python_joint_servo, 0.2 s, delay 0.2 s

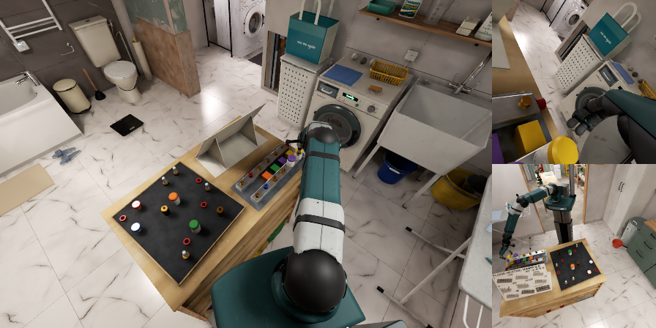R joints 32 82 55 6 0, 686 -374 114, 1 -1 -100, 85 -53 1, 56, tips 15 11 124, 24 82 125, 7 82 125. Torso joints 936. Base. Head -18 52. Camera 12 149 1001, 59 -19 -79, -31 -95 0
arm.servo_j([0.559, 1.424, 0.955, 0.106, 0.000])
arm.gripper.move(0.056)
arm.move_thumb(0.015, 0.011, 0.124)
arm.move_index(0.024, 0.082, 0.125)
arm.move_middle(0.007, 0.082, 0.125)
torso.move(0.936)
base.move(0.000, 0.000, 0.000)
head.move(-0.317, 0.904)

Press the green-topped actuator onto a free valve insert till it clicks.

arm.servo_j([0.490, 1.226, 1.336, -0.077, 0.000])
arm.gripper.move(0.055)
arm.move_index(0.024, 0.083, 0.125)
